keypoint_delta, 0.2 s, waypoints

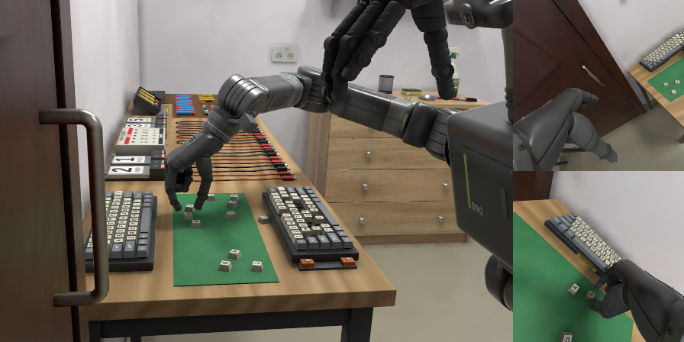R -115 353 950, 0 100 0, -95 0 -31, 12, tips 15 28 124, 15 65 125, 6 44 75, -10 40 66, -21 39 60. L 133 67 523, 0 100 0, 99 0 16, 96, tips 15 12 123, 21 -106 124, 4 -106 125, -13 -107 122, -28 -104 102. Base. Camera 387, 1 29 96, 100 -4 0

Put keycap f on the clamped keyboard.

R500515500493500498506500503t500505500i500496500m500500500r500500499l500500500 L500500500 B500500500
